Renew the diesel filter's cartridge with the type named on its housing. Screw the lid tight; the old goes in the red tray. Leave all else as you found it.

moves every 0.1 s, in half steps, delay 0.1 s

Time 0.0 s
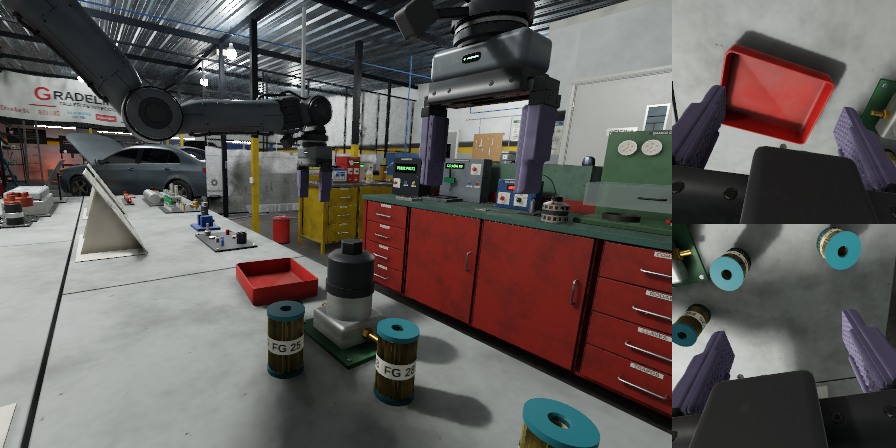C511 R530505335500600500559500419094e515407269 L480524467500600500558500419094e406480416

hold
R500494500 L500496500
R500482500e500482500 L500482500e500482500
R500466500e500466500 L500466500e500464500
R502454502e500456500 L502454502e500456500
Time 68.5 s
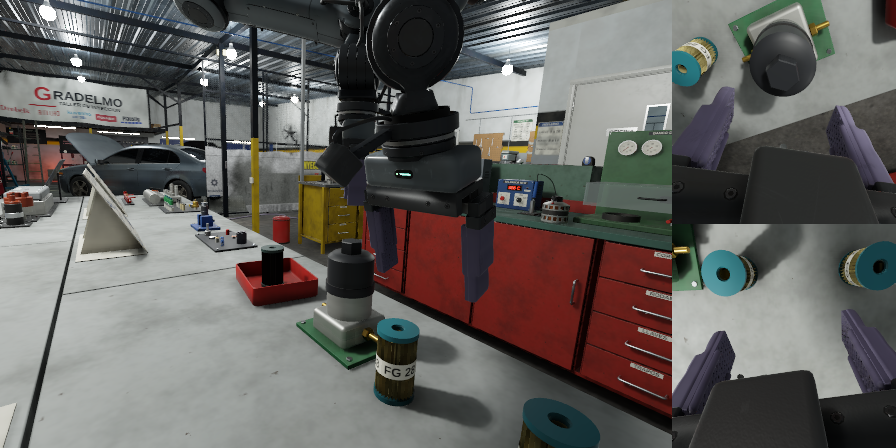C511 R519529333519597518569500428092e521418260 L503516395500600500496500600080e435428413

hold
L500500500
hold
hold
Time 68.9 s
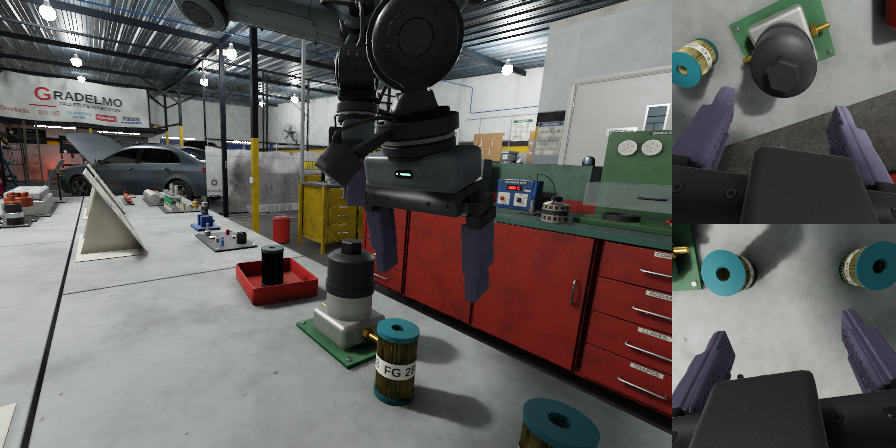C511 R519529333519597518569500428092e521418260 L503517395500600500496500600080e435428413

hold
hold
hold
hold
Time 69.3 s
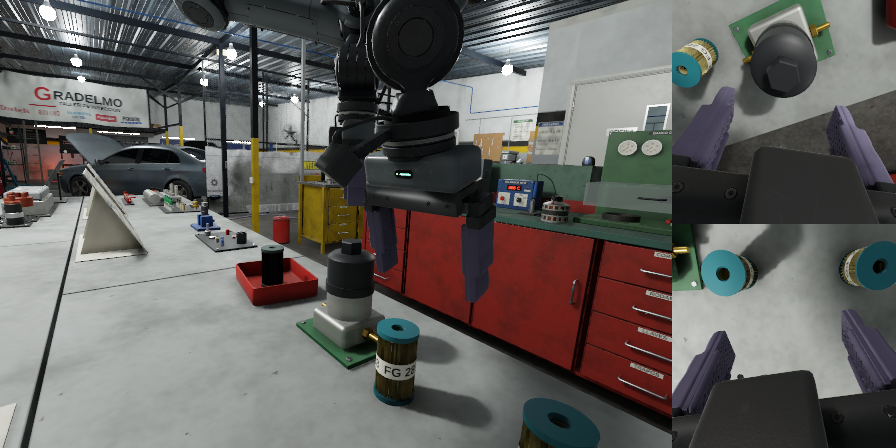C511 R519529333519597518569500428092e521418260 L503517395500600500496500600080e435428413

hold
hold
hold
hold
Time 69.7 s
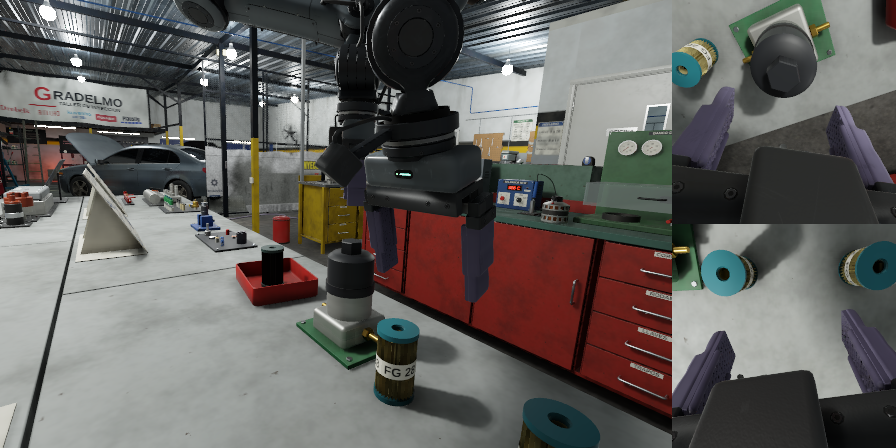C511 R519529333519597518569500428092e521418260 L503517395500600500496500600080e435428413

done
